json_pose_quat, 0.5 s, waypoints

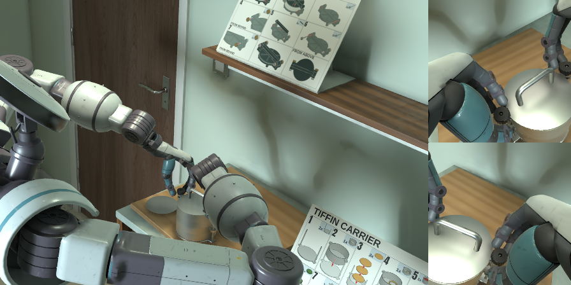R 696 -18 991, -4 23 -97, 99 12 -1, 28, tips 21 35 152, 34 85 155, 9 83 154. L 681 140 990, -5 -26 -96, -99 15 1, 31, tips 22 -33 153, 34 -85 154, 8 -83 154. Base. Camera -379 -1217 2075, 58 66 -47, 77 -63 7
{"right": {"position": [0.696, -0.018, 0.991], "rotation": [0.091, -0.658, -0.744, -0.074], "gripper": 0.028, "thumb": [0.021, 0.035, 0.152], "index": [0.034, 0.085, 0.155], "middle": [0.009, 0.083, 0.154]}, "left": {"position": [0.681, 0.140, 0.990], "rotation": [0.105, 0.648, -0.750, 0.081], "gripper": 0.031, "thumb": [0.022, -0.033, 0.153], "index": [0.034, -0.085, 0.154], "middle": [0.008, -0.083, 0.154]}, "base": [0.000, 0.000, 0.000]}

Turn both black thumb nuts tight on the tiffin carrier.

{"right": {"position": [0.698, -0.019, 0.992], "rotation": [0.122, -0.391, -0.911, -0.046], "gripper": 0.030, "thumb": [0.021, 0.034, 0.152], "index": [0.034, 0.084, 0.155], "middle": [0.009, 0.084, 0.154]}, "left": {"position": [0.681, 0.138, 0.992], "rotation": [0.061, 0.898, -0.420, 0.114], "gripper": 0.033, "thumb": [0.021, -0.031, 0.153], "index": [0.034, -0.084, 0.154], "middle": [0.009, -0.085, 0.155]}}
